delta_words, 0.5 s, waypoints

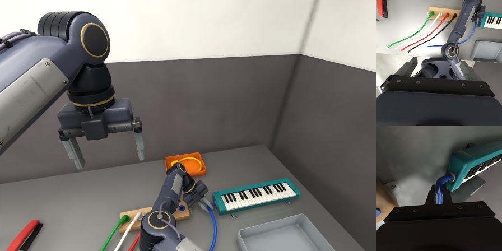R 95 742 490, 65 70 -29, 75 -54 37, 14. L -160 252 281, 0 100 0, 98 0 22, 110. Base. Camera 1629, 0 53 85, 100 0 0

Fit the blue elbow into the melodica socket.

R right 3 down 1 away 1 tipaway 0 close 14 L right 1 away 1 tipaway 0 B501500500
